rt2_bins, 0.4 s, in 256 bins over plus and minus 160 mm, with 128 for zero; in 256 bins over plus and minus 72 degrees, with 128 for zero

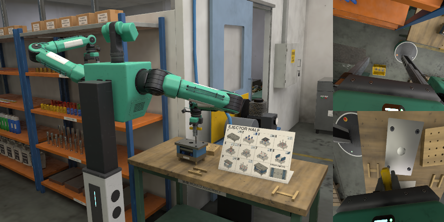R 489 -225 217, 0 5 -100, 98 18 1, 15. L 301 504 642, 0 0 -100, 0 -100 0, 110. Base. Camera -1069 -1122 773, 79 57 -22, 58 -82 -4

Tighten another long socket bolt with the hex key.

0 126 127 130 128 128 214 255 128 128 128 128 128 128 0 128 128 128
